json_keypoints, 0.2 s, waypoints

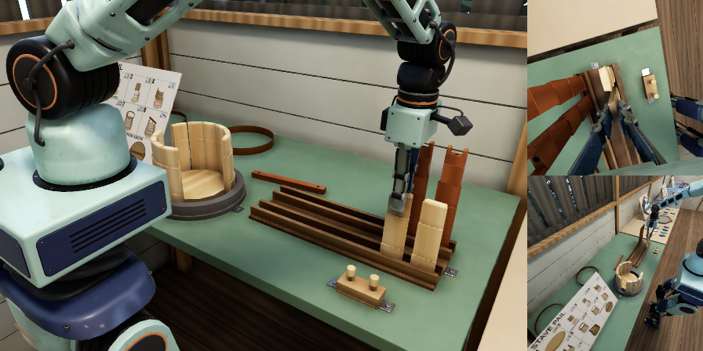R 420 -360 150, 0 1 -100, -100 -1 0, 14. Base. Camera -274 -572 545, 71 54 -45, 60 -80 -1
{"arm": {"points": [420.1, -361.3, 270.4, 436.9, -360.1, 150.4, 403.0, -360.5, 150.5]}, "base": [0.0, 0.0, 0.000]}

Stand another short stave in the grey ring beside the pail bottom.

{"arm": {"points": [420.0, -361.3, 279.4, 430.4, -360.2, 159.4, 409.5, -360.4, 159.4]}, "base": [0.0, 0.1, 0.000]}
